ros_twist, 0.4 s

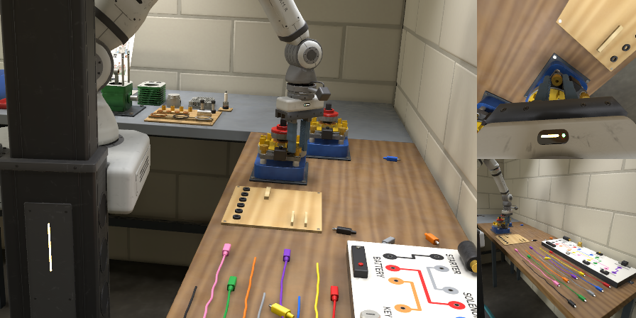R 251 -468 83, 0 0 -100, -56 83 0, 25. Base. Camera -1195 -299 473, 96 -2 -28, -1 -100 4

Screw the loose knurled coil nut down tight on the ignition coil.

twist: {linear: {x: 0.000, y: 0.001, z: -0.001}, angular: {x: 0.00, y: 0.00, z: 2.09}}
gripper: {position: 0.025}
cmd_vel: {linear: {x: 0.000, y: 0.000}, angular: {z: 0.000}}
